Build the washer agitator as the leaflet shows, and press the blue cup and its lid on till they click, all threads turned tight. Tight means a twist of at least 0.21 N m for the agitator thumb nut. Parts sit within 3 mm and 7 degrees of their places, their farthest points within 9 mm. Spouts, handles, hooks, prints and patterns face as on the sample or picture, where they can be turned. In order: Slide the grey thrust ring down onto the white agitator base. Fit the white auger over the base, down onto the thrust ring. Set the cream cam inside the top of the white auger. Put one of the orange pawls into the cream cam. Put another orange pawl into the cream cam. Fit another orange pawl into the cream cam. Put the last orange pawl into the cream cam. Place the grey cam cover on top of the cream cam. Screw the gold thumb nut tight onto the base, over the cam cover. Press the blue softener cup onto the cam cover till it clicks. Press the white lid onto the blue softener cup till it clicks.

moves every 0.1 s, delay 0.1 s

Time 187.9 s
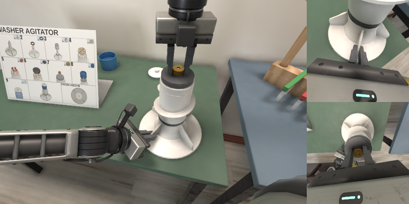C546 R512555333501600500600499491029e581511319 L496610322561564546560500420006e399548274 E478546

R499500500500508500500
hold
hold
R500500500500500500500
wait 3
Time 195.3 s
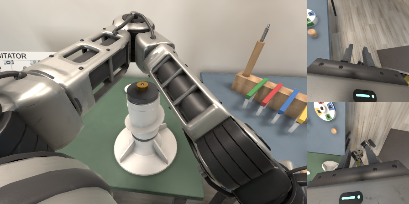C540 R594546254500600499518499402043e605508185 L557573254566564461449500414030e494526341 E546540

E548496
hold
hold
hold
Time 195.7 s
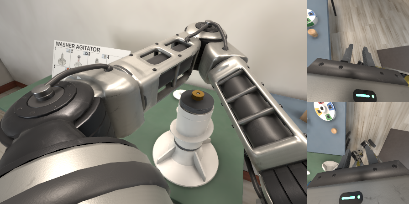C538 R596546226500600499490499401043e588509157 L561574235552564444427500432030e524527337 E562538

hold
hold
hold
L501493509500497500500
L503485519500494500500
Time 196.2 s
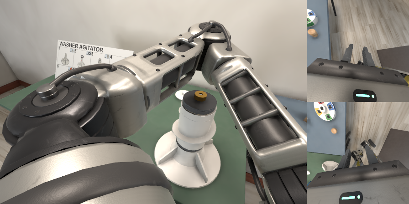C538 R596546225500600499489499401043e587509156 L561573235552564444427500432030e524527337 E563538

L505476529500492500500
L507470537500490500500e467475519
L508465544500487500500e459472520
L508463547500486500500e455474518
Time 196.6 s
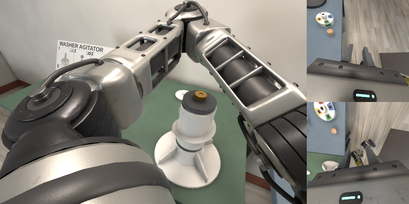C538 R596546225500600499489499401043e587509156 L564562249560564452437500422030e514519344 E563538

L509462549500486500500
L509462549500486500500
L509463549500486500500
L510464549501486500500
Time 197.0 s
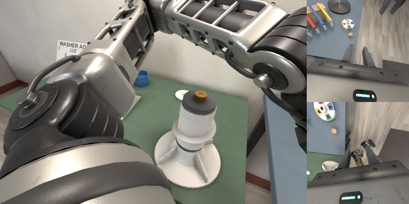C538 R596546225500600499489499401043e587509156 L567545271569564465455500411030e494510351 E563538

L510468546501487501500
L509473540500488501500
L507480530500491500500
L505487521500494499500
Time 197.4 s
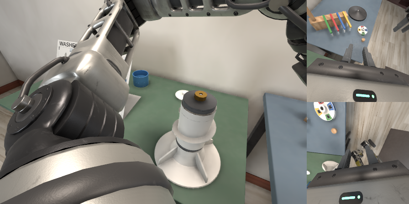C538 R596546225500600499489499401043e587509156 L572532290573565479472500404030e483509353 E563538

L503493511
hold
hold
hold
hold
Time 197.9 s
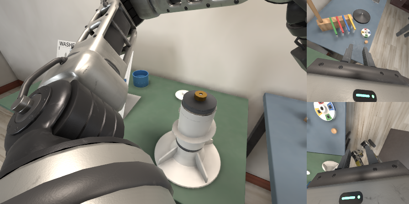C538 R596546225500600499489499401043e587509156 L573529294575564481476500403030e481509354 E563538

hold
R500504500e500504500 L500504500e499500499
R500511500e500511500 L500511500e499507499
R500518500e500517500 L500518500e500516499
R500523500e500521500 L500523500e500521500
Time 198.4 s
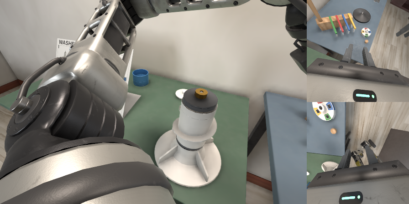C538 R596547225500600499489499401043e587508156 L573530294575564481476500403030e481507353 E563538

R500525500e500523499 L500525500e501522500
R500523500e500522500 L500523500e501521500
R500520500e500520500 L500520500e501520500
R500519500e500519500 L500519500e501519500
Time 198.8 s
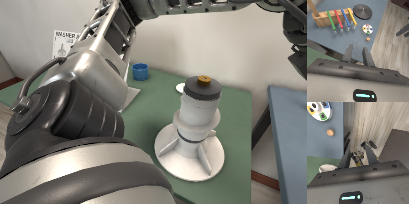C538 R596548225500600499489499401043e587508156 L573531294575564481476500403030e481508354 E563538

R500517500e500518500 L500517500e500518500
R500518500e500518500 L500518500e500518500
R500518500e500518500 L500518500e500518500
R500518500e500518500 L500518500e500518500
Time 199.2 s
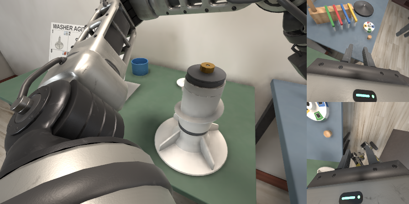C538 R596548225500600499489499401043e587509156 L573531294575564481476500403030e481508354 E563538

R500517500e500518500 L500517500e500517499
R500515500e499517500 L500515501e500517499
R500510500e499514501 L500511500e501515499
R500504500
